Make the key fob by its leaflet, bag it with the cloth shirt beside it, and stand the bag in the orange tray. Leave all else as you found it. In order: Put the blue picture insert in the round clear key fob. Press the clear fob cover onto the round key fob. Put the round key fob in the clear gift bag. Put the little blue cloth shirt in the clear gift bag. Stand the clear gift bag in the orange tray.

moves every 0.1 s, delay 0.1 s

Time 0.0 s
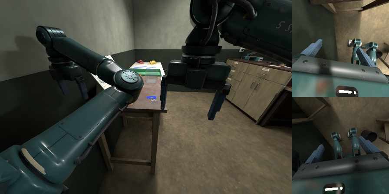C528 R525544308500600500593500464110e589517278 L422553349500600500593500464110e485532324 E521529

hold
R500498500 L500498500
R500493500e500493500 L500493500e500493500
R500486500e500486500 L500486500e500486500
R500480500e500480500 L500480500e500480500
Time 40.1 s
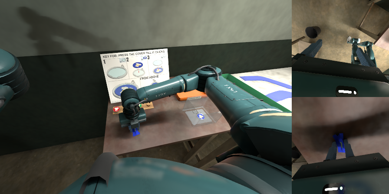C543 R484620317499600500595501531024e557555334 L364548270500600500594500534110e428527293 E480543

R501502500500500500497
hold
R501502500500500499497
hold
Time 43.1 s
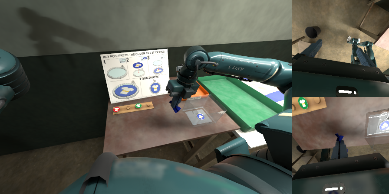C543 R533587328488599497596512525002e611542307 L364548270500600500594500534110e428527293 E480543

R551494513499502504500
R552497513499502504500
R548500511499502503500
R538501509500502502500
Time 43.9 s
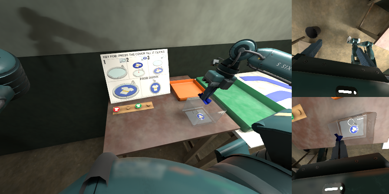C543 R567584336480598496596521519002e625543281 L364548270500600500594500534110e428527293 E480543

hold
R499510501500500500490
R499521501
R499536500
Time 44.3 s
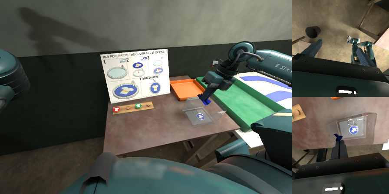C543 R567586337480598496596521520002e625543281 L364548270500600500594500534110e428527293 E480543

R500546499
R500550499
R500546500
R500537500
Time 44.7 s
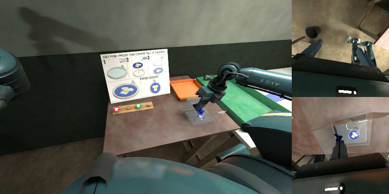C543 R566605336480598495596521520002e625543281 L364548270500600500594500534110e428527293 E480543

R501527500
R501520500
R500516500500500500515
R500510499
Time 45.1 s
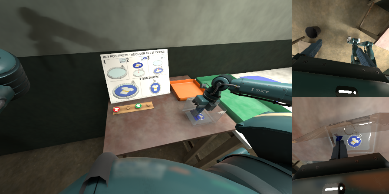C543 R567617336479598495596521520002e624544283 L364548270500600500594500534110e428527293 E480543

hold
R500500500
hold
hold
R500491500
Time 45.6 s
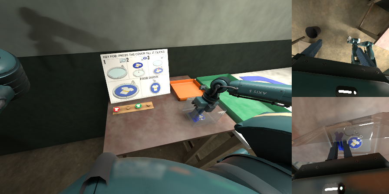C543 R567618336479598495596521520017e624544283 L364548270500600500594500534110e428527293 E480543

R500480500
R500466500501500497500
R501455500501500494500
R502449501502500490500
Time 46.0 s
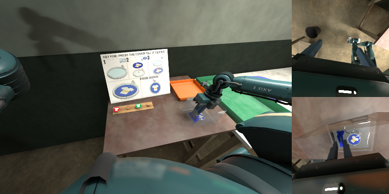C543 R567610336481598496596519520017e625543282 L364548270500600500594500534110e428527293 E480543

R500450501502500488513
R489460498502500489500
R477472495501500492500
R474486494
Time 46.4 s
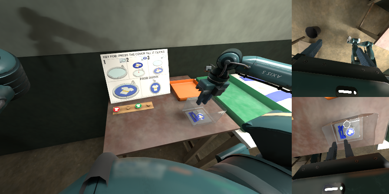C543 R566590336496600500598504520028e623543286 L364548270500600500594500534110e428527293 E480543

R478495495
R487500497
hold
hold
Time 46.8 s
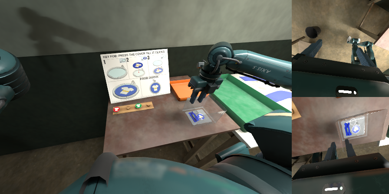C543 R557587334500600500598500520030e620543294 L364548270500600500594500534110e428527293 E480543

hold
R499507501500502499500
R498515503500503499500
R498523502
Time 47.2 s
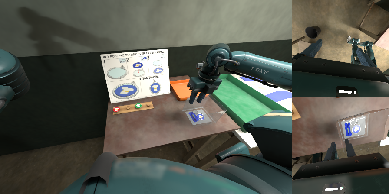C543 R556589334500600500598500518030e619544294 L364548270500600500594500534110e428527293 E480543

R499527501500501500500
R500529500
R500529500
R501525500
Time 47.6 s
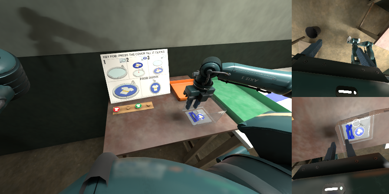C543 R556600335500600500599500517030e619545294 L364548270500600500594500534110e428527293 E480543

R500518500
R500509500
hold
hold
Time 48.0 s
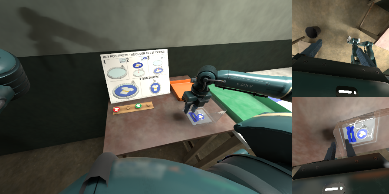C543 R556607335500600500599500517030e619546295 L364548270500600500594500534110e428527293 E480543

R500500500500500500494
hold
hold
R500500500500500500494
hold
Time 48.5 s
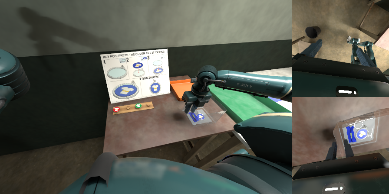C543 R556607335500600500599500517024e619546294 L364548270500600500594500534110e428527293 E480543

R500500500500500500494
hold
R500500500500500500496
hold
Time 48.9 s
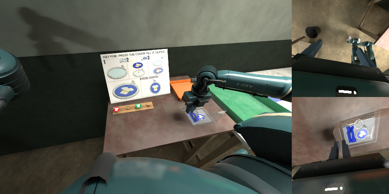C543 R556607335500600500599500517012e619546294 L364548270500600500594500534110e428527293 E480543

R500500500500500500497
hold
hold
hold
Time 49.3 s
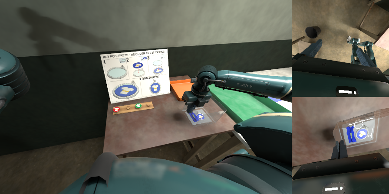C543 R556607335500600500599500517002e619546294 L364548270500600500594500534110e428527293 E480543

hold
R502496500501500495500
R503492501502500489500
R504487501503500482500
R505482501504500476500
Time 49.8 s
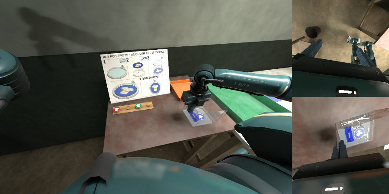C543 R557604335511599502598489517002e618546297 L364548270500600500594500534110e428527293 E480543

R506474501504500475500
R505468504503500479500e478491528
R504467516502500485500e481477522 Le501499500
R503471530502500491500e483472517
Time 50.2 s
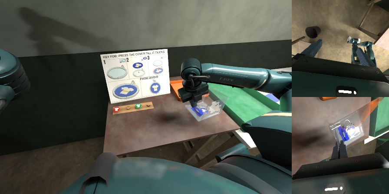C543 R559593337541591507589458516002e609547309 L364549270500600500594500534110e428527293 E480543

R503484542e485476513
R503495550500500499500e485479512
R503501553e482487514
R502501554e479493516
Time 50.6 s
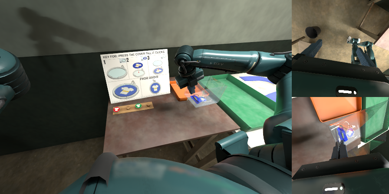C543 R560587355546588507587453515002e602536315 L364548270500600500594500534110e428527293 E480543

R502502553
R502502554501500500500
R501503552
R501502549
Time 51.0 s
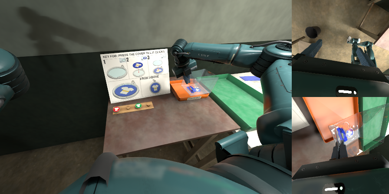C543 R561587378546588506587453514002e593534322 L364548270500600500594500534110e428526293 E480543

R501502539501499500500
R501502526
R500502514
hold
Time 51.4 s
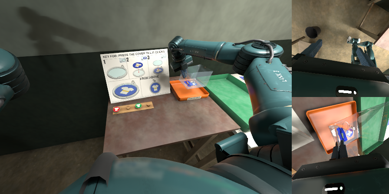C543 R561588391546588507587453515002e582534328 L364548270500600500594500534110e428526293 E480543

hold
hold
hold
R500500500
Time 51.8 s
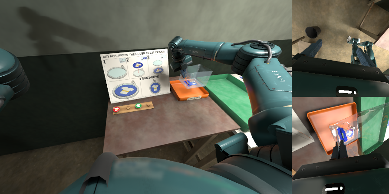C543 R561588392546588507587453515002e581534328 L364548270500600500594500534110e428526293 E480543

hold
hold
hold
R498509499
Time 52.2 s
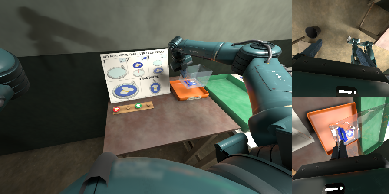C543 R561588392546589507587453515002e581534328 L364548270500600500594500534110e428526293 E480543

R496520498500500501500
R495529498499500510500
R494532498497500520500
R494528499496500525500
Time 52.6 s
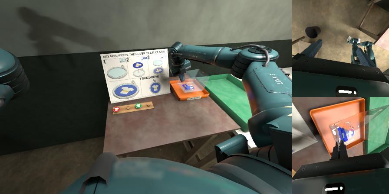C543 R560595392541591507590459515002e583537328 L364548270500600500594500534110e428526293 E480543

R494521499496500526500
R495513500497500522500
R496508500498500515500
R498504500499500508500
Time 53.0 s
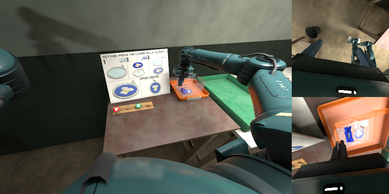C543 R557605391504600501599495516002e589543325 L364548270500600500594500534110e428526293 E480543

R499502500
hold
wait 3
R500500500500500500526
hold
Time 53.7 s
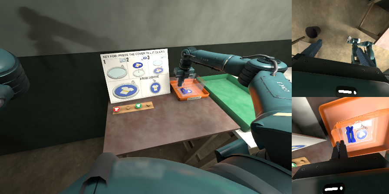C543 R557606391500600500599500516002e591544324 L364548270500600500594500534110e428526293 E480543

hold
hold
hold
hold
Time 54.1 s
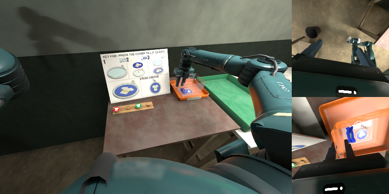C543 R557606391500600500599500516028e591544324 L364548270500600500594500534110e428526293 E480543

R500496500
R500489499
R500478499
R500466500
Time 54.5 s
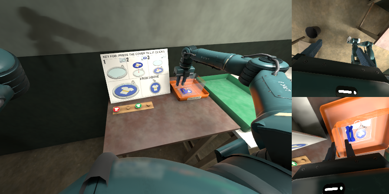C543 R557603391500600500599500516028e591543324 L364548270500600500594500534110e428526293 E480543

R500459498500500500532
R501456495e502480498
R502460486e510483492
R504468475499500500500
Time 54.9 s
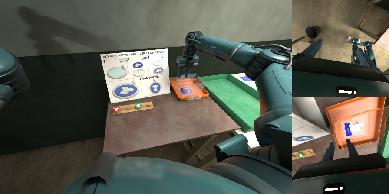C543 R557586390500600501599500516043e592537323 L364548270500600500594500534110e428527293 E480543

R504478472
R503486478
R502492487
R501497494
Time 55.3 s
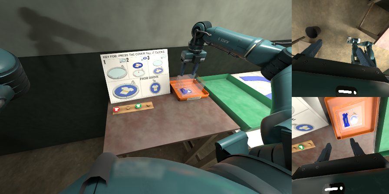C543 R559577380500600500599500517060e599535318 L364549270500600500594500534110e428527293 E480543

hold
hold
hold
hold
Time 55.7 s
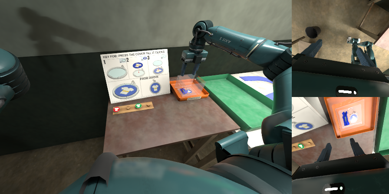C543 R559577379500600500599500516060e600535317 L364549270500600500594500534110e428527293 E480543

hold
hold
hold
hold
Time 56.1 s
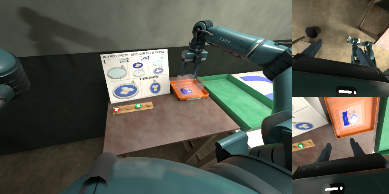C543 R559577379500600500599500517060e600535317 L364549270500600500594500534110e428527293 E480543

done
